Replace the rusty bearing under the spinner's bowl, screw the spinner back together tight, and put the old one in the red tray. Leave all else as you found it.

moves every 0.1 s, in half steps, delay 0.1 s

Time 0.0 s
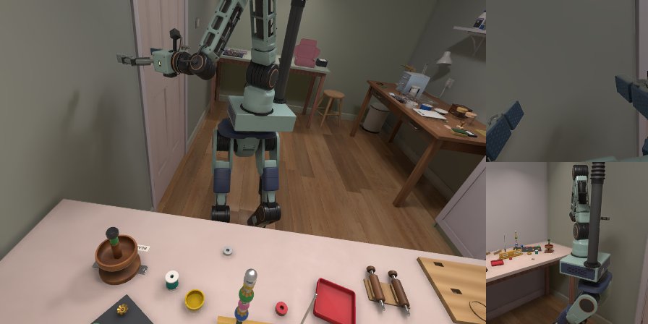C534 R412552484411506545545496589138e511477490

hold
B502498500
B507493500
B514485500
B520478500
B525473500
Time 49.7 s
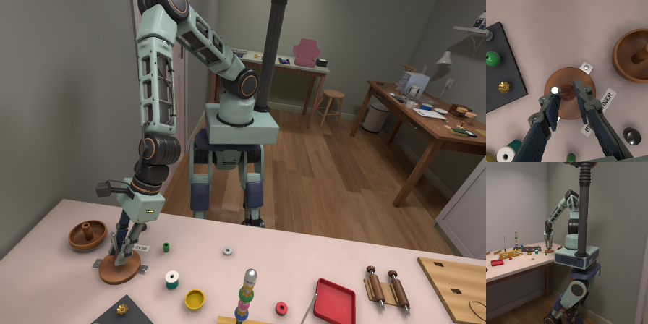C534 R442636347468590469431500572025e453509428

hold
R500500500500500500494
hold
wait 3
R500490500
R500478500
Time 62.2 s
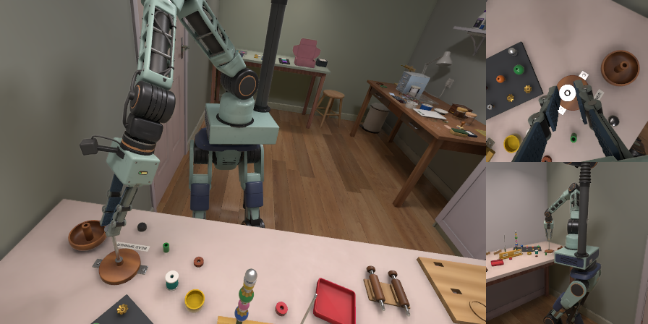C534 R441611347470591471431500573025e456498440

R502528500
R500534500
R500546500
R500556500
R500564500
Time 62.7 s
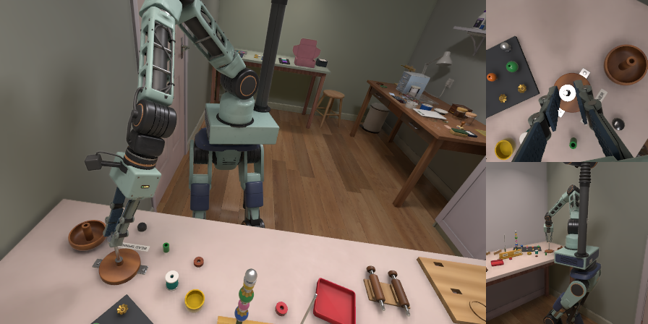C534 R441622347470591471431500573025e455502434

R500560500e489532472
R500550500
R499540502
R500526502
R500516502
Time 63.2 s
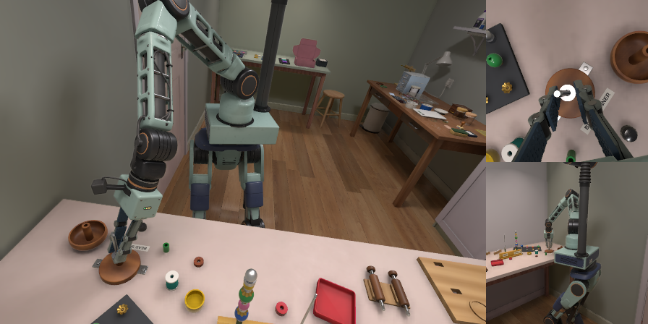C534 R441635347470591471431501572025e453509429

R500508500
hold
hold
hold
R500500500500500500516
hold
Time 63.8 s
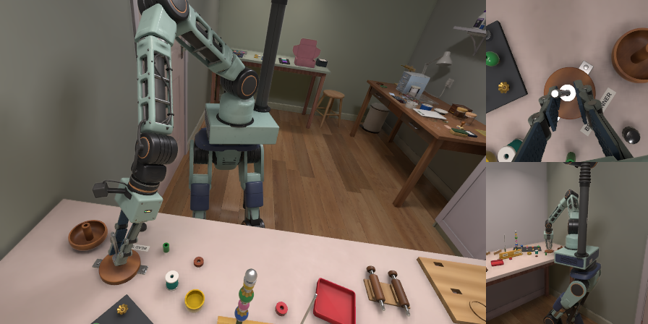C534 R441636347470591471431500573026e453509428

hold
hold
hold
hold
R500492500
R500480500
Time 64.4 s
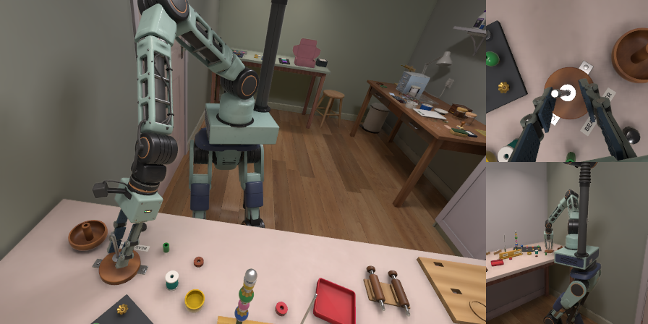C534 R441635347470591471431500573041e453509428

R500462500
R500444500500500500512
R499426502500504502500e511464534
R493412504499508502500e514460540
R486410510499510502500e516458541
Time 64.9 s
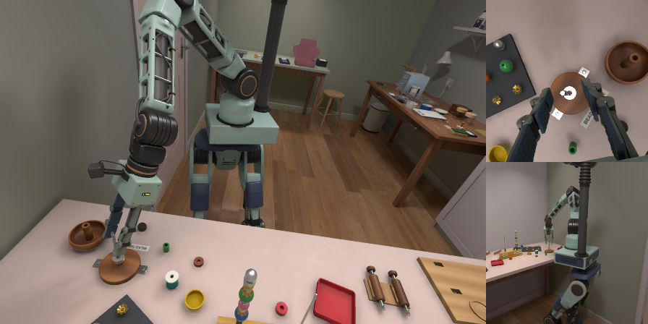C534 R441618347468590471433500575053e456500436

R475424516499510502500
R463452524499510502500
R452482532499510502500
R442516539499510502500
R437542544499510502500
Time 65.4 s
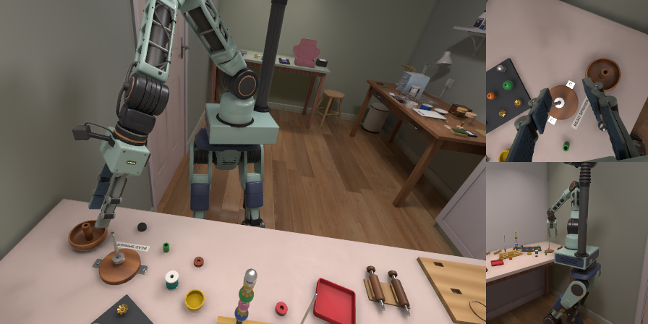C534 R430608355463589473441500581053e458494445

R438560542499510502500
R444564539499510502500e473524492
R454560532499510502500e477524489
R465548525499508502500e483520488
R479534515499506502500
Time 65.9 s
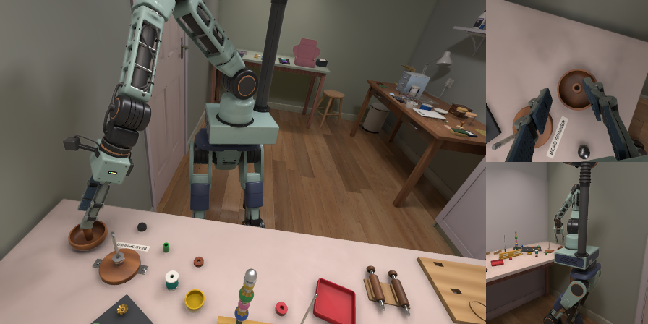C534 R416624364460588475448500585053e452499443

R488520509
R495508505
hold
R500500500
hold
R500502500500500500483
R500508500
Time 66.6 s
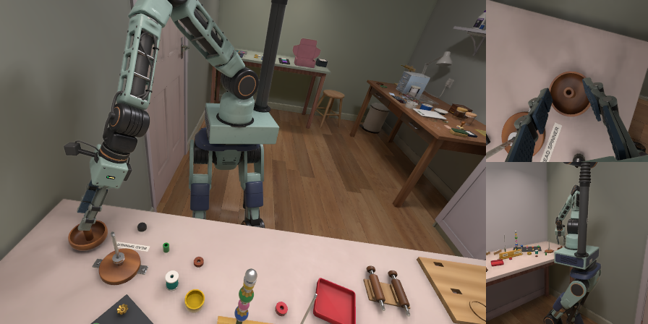C534 R414627366459588476449500586053e451501442

R500516500
R500528498
R500536500
R500532500
R500522500
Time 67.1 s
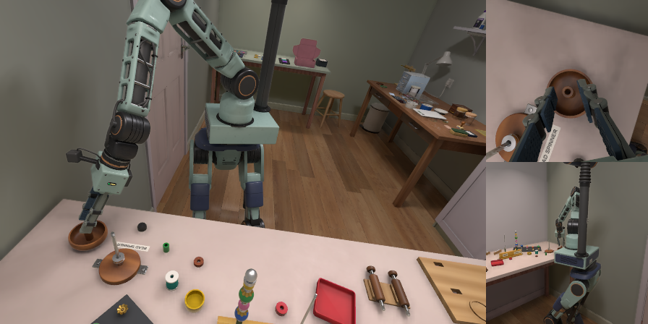C534 R414633366459588476449500586036e449505438

hold
R500504502
hold
R500500500500500500475
hold
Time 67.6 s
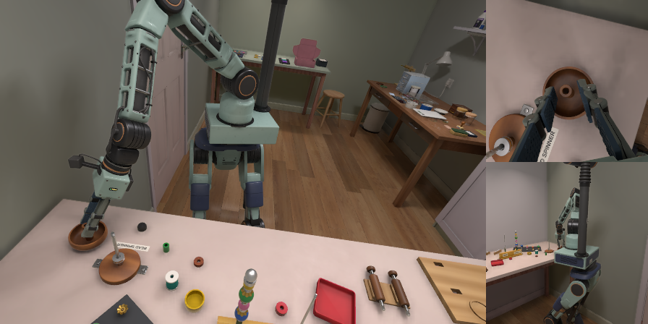C534 R414635366459588475449500586036e449505438

hold
hold
hold
hold
R500500500500500500492
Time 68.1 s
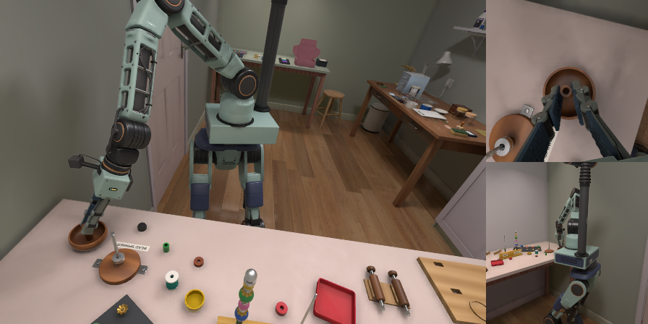C534 R414635366459588475449500586018e449505438

hold
hold
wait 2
R500492500
R500482500500498500500
R502464500500496500500
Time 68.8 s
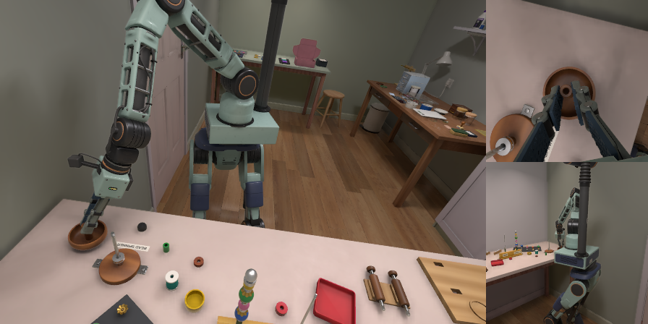C534 R414634366459588475449500586018e449504438

R503448497500494500500e511472528
R507430494500492500500e515464537
R512420491500492500500e522460540
R525412484500490500500
R535416477500488500500
